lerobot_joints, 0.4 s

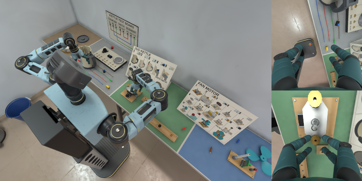R joints 90 13 -109 83 92 -71 69, 473 -6 90, 0 0 -100, 100 0 0, 26, tips 19 -21 130, 19 21 131, -19 21 131, -19 -22 131. L joints 101 112 -83 134 -79 100 8, 292 404 268, 7 -6 -100, 96 -26 8, 72, tips 19 44 131, 19 -44 131, -19 -44 131, -19 44 131. Torso joints 688. Base. Camera -12 -387 1020, 43 35 -83, 65 -76 2
{"right_j1.pos": 89.9, "right_j2.pos": 12.6, "right_j3.pos": -108.7, "right_j4.pos": 82.6, "right_j5.pos": 92.3, "right_j6.pos": -71.3, "right_j7.pos": 69.4, "right_grip.pos": 24, "right_thumb_x.pos": 19.3, "right_thumb_y.pos": -21.0, "right_thumb_z.pos": 130.2, "right_index_x.pos": 18.6, "right_index_y.pos": 21.5, "right_index_z.pos": 130.7, "right_middle_x.pos": -18.6, "right_middle_y.pos": 21.3, "right_middle_z.pos": 130.9, "right_ring_x.pos": -18.6, "right_ring_y.pos": -21.9, "right_ring_z.pos": 130.7, "left_j1.pos": 101.5, "left_j2.pos": 112.0, "left_j3.pos": -83.2, "left_j4.pos": 134.0, "left_j5.pos": -79.4, "left_j6.pos": 100.5, "left_j7.pos": 7.9, "left_grip.pos": 64, "left_thumb_x.pos": 18.6, "left_thumb_y.pos": 44.2, "left_thumb_z.pos": 130.8, "left_index_x.pos": 18.6, "left_index_y.pos": -44.0, "left_index_z.pos": 131.4, "left_middle_x.pos": -18.6, "left_middle_y.pos": -43.9, "left_middle_z.pos": 131.4, "left_ring_x.pos": -18.6, "left_ring_y.pos": 44.2, "left_ring_z.pos": 131.4, "t1.pos": 688.2, "forward.pos": 0.0, "left.pos": 0.0, "turn_left.pos": 0.0}

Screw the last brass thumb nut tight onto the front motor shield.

{"right_j1.pos": 88.8, "right_j2.pos": 11.6, "right_j3.pos": -107.2, "right_j4.pos": 79.4, "right_j5.pos": 92.1, "right_j6.pos": -72.6, "right_j7.pos": 27.4, "right_grip.pos": 20, "right_thumb_x.pos": 18.9, "right_thumb_y.pos": -17.5, "right_thumb_z.pos": 129.3, "right_index_x.pos": 18.6, "right_index_y.pos": 21.2, "right_index_z.pos": 130.8, "right_middle_x.pos": -18.6, "right_middle_y.pos": 21.4, "right_middle_z.pos": 130.8, "right_ring_x.pos": -18.6, "right_ring_y.pos": -22.0, "right_ring_z.pos": 130.7, "left_j1.pos": 101.9, "left_j2.pos": 111.9, "left_j3.pos": -83.2, "left_j4.pos": 133.8, "left_j5.pos": -79.3, "left_j6.pos": 100.9, "left_j7.pos": 7.9, "left_grip.pos": 65, "left_thumb_x.pos": 18.6, "left_thumb_y.pos": 44.2, "left_thumb_z.pos": 130.7, "left_index_x.pos": 18.6, "left_index_y.pos": -44.9, "left_index_z.pos": 131.3, "left_middle_x.pos": -18.6, "left_middle_y.pos": -44.8, "left_middle_z.pos": 131.3, "left_ring_x.pos": -18.6, "left_ring_y.pos": 45.0, "left_ring_z.pos": 131.2, "t1.pos": 686.8, "forward.pos": 0.0, "left.pos": 0.0, "turn_left.pos": 0.0}
